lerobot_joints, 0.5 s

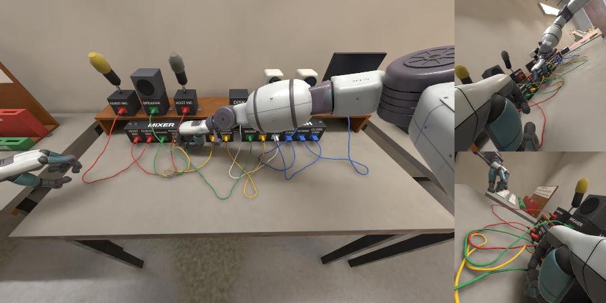R joints 129 24 -115 96 116 -11 -27, 736 178 21, 9 33 -94, 22 91 34, 0, tips 24 47 133, 28 67 136, 9 55 83. L joints 110 103 -96 107 164 -44 -95, 550 511 67, 32 -39 -86, -53 68 -51, 9, tips 24 -38 133, 26 -79 135, 8 -54 93. Torso joints 331. Base. Head 0 45. Camera 247 0 483, 71 0 -71, 0 -100 0
{"right_j1.pos": 129.2, "right_j2.pos": 24.0, "right_j3.pos": -115.1, "right_j4.pos": 96.1, "right_j5.pos": 116.3, "right_j6.pos": -10.7, "right_j7.pos": -26.7, "right_grip.pos": 0, "right_thumb_x.pos": 23.5, "right_thumb_y.pos": 46.6, "right_thumb_z.pos": 133.2, "right_index_x.pos": 27.8, "right_index_y.pos": 66.6, "right_index_z.pos": 136.1, "right_middle_x.pos": 8.8, "right_middle_y.pos": 55.4, "right_middle_z.pos": 82.7, "left_j1.pos": 110.1, "left_j2.pos": 103.2, "left_j3.pos": -96.1, "left_j4.pos": 107.3, "left_j5.pos": 164.3, "left_j6.pos": -43.9, "left_j7.pos": -95.2, "left_grip.pos": 7, "left_thumb_x.pos": 24.0, "left_thumb_y.pos": -37.7, "left_thumb_z.pos": 133.4, "left_index_x.pos": 26.1, "left_index_y.pos": -79.2, "left_index_z.pos": 135.0, "left_middle_x.pos": 8.4, "left_middle_y.pos": -54.3, "left_middle_z.pos": 92.7, "t1.pos": 330.8, "forward.pos": 0.0, "left.pos": 0.0, "turn_left.pos": 0.0, "pan.pos": 0.0, "tilt.pos": 45.0}

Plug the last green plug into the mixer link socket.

{"right_j1.pos": 128.5, "right_j2.pos": 24.0, "right_j3.pos": -114.5, "right_j4.pos": 95.4, "right_j5.pos": 116.7, "right_j6.pos": -11.2, "right_j7.pos": -27.6, "right_grip.pos": 0, "right_thumb_x.pos": 24.3, "right_thumb_y.pos": 50.6, "right_thumb_z.pos": 131.9, "right_index_x.pos": 28.1, "right_index_y.pos": 62.5, "right_index_z.pos": 133.5, "right_middle_x.pos": 8.8, "right_middle_y.pos": 55.3, "right_middle_z.pos": 82.7, "left_j1.pos": 110.1, "left_j2.pos": 103.1, "left_j3.pos": -96.3, "left_j4.pos": 107.2, "left_j5.pos": 164.4, "left_j6.pos": -43.8, "left_j7.pos": -95.4, "left_grip.pos": 8, "left_thumb_x.pos": 24.3, "left_thumb_y.pos": -38.0, "left_thumb_z.pos": 133.8, "left_index_x.pos": 26.3, "left_index_y.pos": -79.7, "left_index_z.pos": 135.2, "left_middle_x.pos": 8.1, "left_middle_y.pos": -53.6, "left_middle_z.pos": 92.3, "t1.pos": 332.2, "forward.pos": -0.1, "left.pos": 0.0, "turn_left.pos": 0.0, "pan.pos": 0.0, "tilt.pos": 45.0}
